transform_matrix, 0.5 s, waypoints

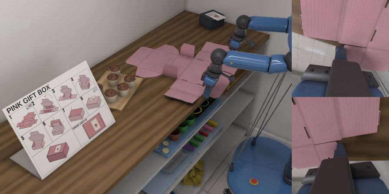R 367 -149 14, 16 -2 -99, -5 -100 1, 0. L 387 252 14, 16 0 -99, -5 -100 -1, 0. Base. Camera 38 1745 1105, 33 -74 -59, -91 -41 0
right matrix: 0.986 -0.052 0.157 0.367 -0.049 -0.999 -0.022 -0.149 0.158 0.014 -0.987 0.014; gripper: 0.000
left matrix: 0.986 -0.053 0.160 0.387 -0.054 -0.999 0.001 0.252 0.160 -0.010 -0.987 0.014; gripper: 0.000
base: 0.000 0.000 0.000

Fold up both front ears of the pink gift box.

right matrix: 0.986 -0.051 0.158 0.369 -0.050 -0.999 -0.009 -0.132 0.158 0.001 -0.987 0.050
left matrix: 0.986 -0.055 0.159 0.388 -0.054 -0.999 -0.009 0.237 0.159 0.000 -0.987 0.050
